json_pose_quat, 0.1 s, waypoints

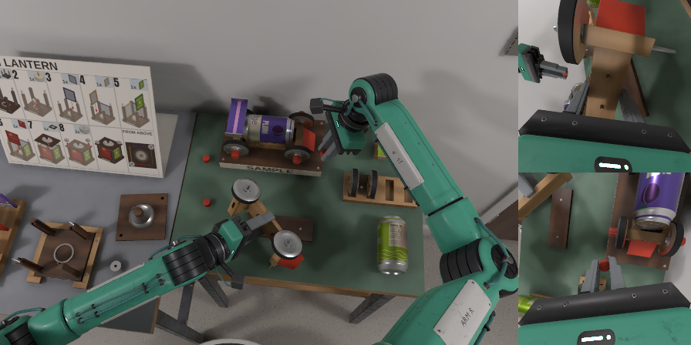R 608 -339 118, -9 37 -92, 99 11 -6, 17. L 464 -181 72, 45 -79 -42, -21 36 -91, 51. Camera 142 -183 1046, 42 0 -91, -9 -100 -4
{"right": {"position": [0.608, -0.339, 0.118], "rotation": [0.163, -0.659, -0.726, -0.110], "gripper": 0.017}, "left": {"position": [0.464, -0.181, 0.072], "rotation": [0.139, -0.217, 0.813, -0.522], "gripper": 0.051}}

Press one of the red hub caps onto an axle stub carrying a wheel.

{"right": {"position": [0.584, -0.277, 0.148], "rotation": [0.222, -0.579, -0.773, -0.131], "gripper": 0.000}, "left": {"position": [0.464, -0.182, 0.066], "rotation": [0.139, -0.216, 0.812, -0.524], "gripper": 0.041}}
